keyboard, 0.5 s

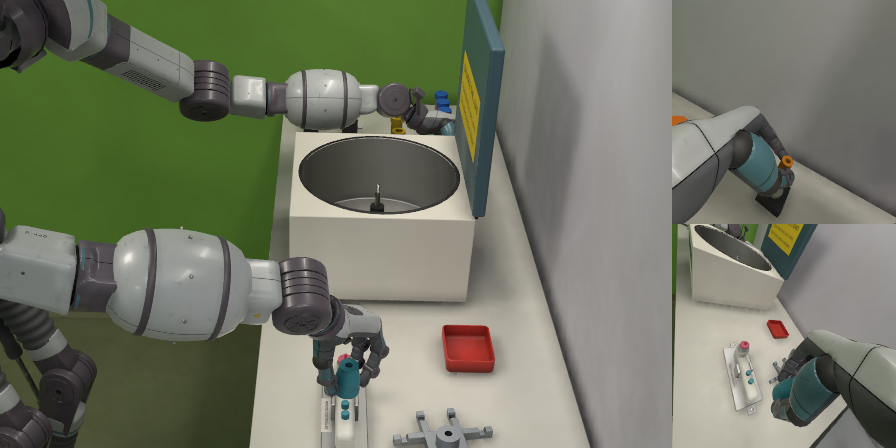R 43 1020 1197, 0 100 1, 73 0 68, 30, tips 22 29 153, 30 78 154, 6 80 155. L 363 1130 2101, 45 62 -64, -82 -1 -58, 6, tips 21 -40 153, 24 -76 155, 9 -56 79. Base. Camera 1215, 1 53 85, 100 -3 0

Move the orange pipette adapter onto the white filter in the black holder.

R> x15 L> a8 f21 s5 x6
